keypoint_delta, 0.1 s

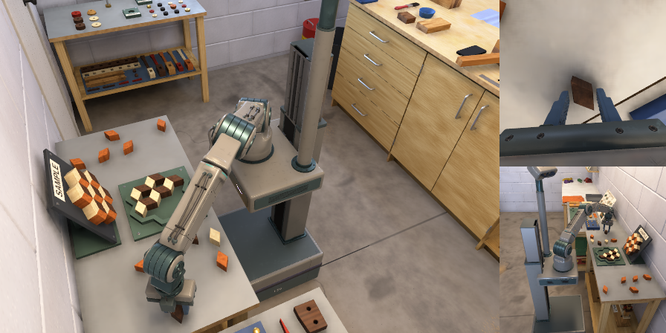R -172 959 436, 0 100 0, 100 0 -9, 42. Base. Camera 993, 1 71 70, 100 -2 0

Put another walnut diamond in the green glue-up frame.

R501500501499499498499500498 B500500500
